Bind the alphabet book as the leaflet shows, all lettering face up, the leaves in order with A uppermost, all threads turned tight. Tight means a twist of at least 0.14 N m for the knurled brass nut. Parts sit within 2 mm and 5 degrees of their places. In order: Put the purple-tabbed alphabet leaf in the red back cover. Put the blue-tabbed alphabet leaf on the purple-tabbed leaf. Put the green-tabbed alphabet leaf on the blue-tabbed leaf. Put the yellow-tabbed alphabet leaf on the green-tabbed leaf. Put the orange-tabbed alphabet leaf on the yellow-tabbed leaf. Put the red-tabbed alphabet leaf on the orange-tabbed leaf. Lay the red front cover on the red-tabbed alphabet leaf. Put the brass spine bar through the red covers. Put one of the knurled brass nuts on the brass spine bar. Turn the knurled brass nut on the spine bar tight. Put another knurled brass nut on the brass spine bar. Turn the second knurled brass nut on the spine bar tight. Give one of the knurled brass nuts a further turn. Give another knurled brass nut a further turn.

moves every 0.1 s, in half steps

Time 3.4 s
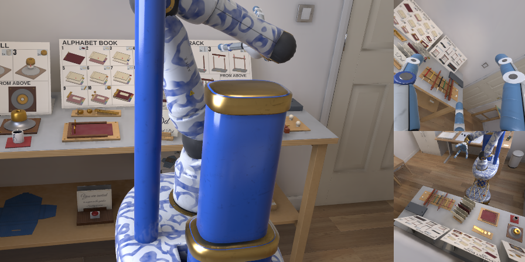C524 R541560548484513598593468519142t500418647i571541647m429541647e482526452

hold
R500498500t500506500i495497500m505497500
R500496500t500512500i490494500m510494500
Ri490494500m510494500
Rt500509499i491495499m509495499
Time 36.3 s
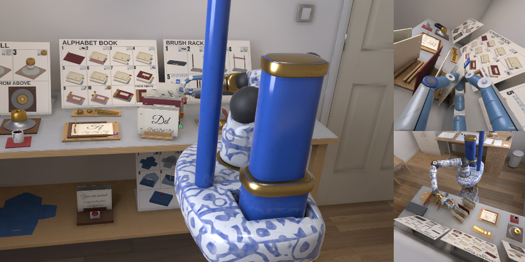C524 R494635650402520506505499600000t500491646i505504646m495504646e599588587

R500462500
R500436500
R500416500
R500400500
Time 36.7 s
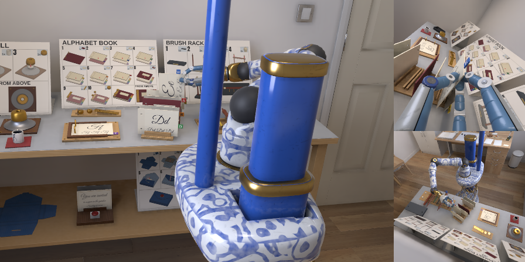C524 R494622651402520506506499600000t500491646i505504646m495504646e599580585

R494392501497500499500
R474402511490512495500
R450418521480526491500
R430442523474536488500
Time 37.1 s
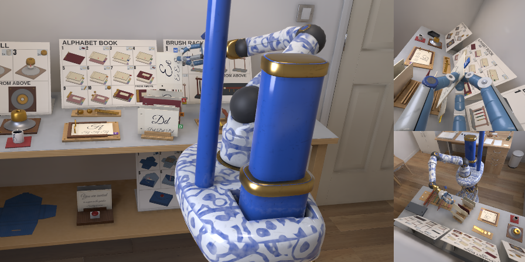C524 R489602653404524512514506599000t500491646i505504646m495504646e593563581

R422464521470542485500
R418478512467546485500
R419486502467550487500
R422492491467550492500
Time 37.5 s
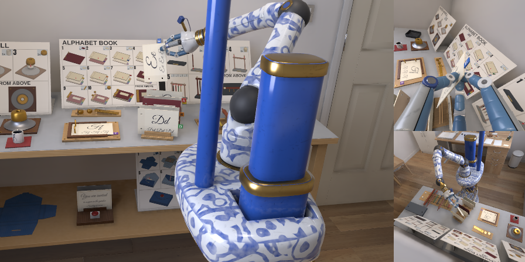C524 R472596656414539533545526585000t500491646i505504646m495504646e575544577

R425498480466550495500
R429502468466550497500
R433508459467550499500
R445512456472546503500
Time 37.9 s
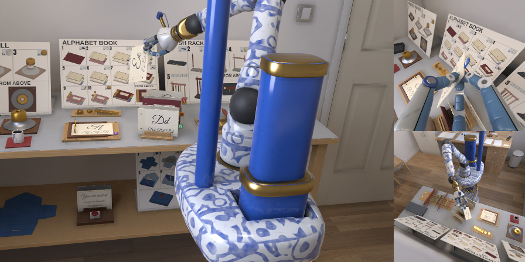C524 R457598651430552549571544556000t500491646i506504646m495504646e553531568

R457514456477540504500
R465518453477538504500
R459524443476542507500e403476428
R456534431477550509500e422488444
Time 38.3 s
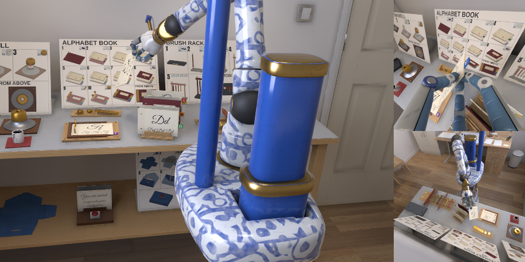C524 R449601643441558556579553529000t500491646i506504646m495504646e534525555

R462548425478554511500e444500473
R466562420483554510500
R466568420493554516500
R466568420503554521500
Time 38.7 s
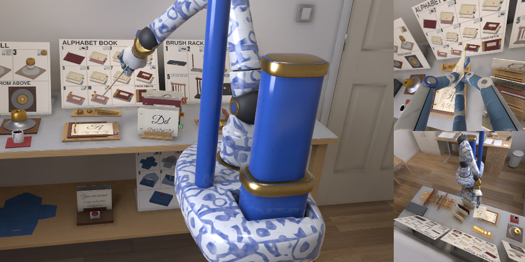C524 R441612627459562567578562490000t500491646i506504646m495504646e523526553

R464566424515548526500
R461564430526538531500
R457562437534522538500
R458562441539510542500
